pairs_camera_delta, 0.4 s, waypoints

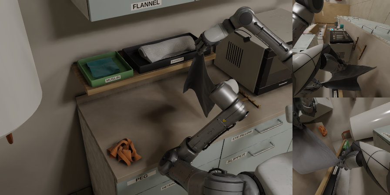R 247 -210 1350, -36 39 85, -83 27 -48, 0, tips 19 52 134, 27 59 137, 7 51 136, -12 51 132. L 312 -23 1285, -29 4 96, -88 37 -29, 0, tips 18 -48 135, 27 -54 136, 5 -54 136, -11 -52 132. Base. Camera 996, -1 -80 -61

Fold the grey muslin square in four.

R: position x=-20 y=+14 z=-2 rotation rx=-3.4 ry=+2.8 rz=+0.8 grip=+1 thumb thumb_x=+5 thumb_y=+39 thumb_z=-23 index index_x=-8 index_y=-27 index_z=-13 middle middle_x=-2 middle_y=-12 middle_z=-8 ring ring_x=+0 ring_y=+0 ring_z=+0 | L: position x=-5 y=-4 z=-28 rotation rx=-5.9 ry=+4.1 rz=-3.6 grip=+1 thumb thumb_x=+6 thumb_y=-42 thumb_z=-23 index index_x=-9 index_y=+24 index_z=-12 middle middle_x=+0 middle_y=+13 middle_z=-7 ring ring_x=+0 ring_y=-1 ring_z=+0 | base forward=+1 left=+0 turn_left=+0.0
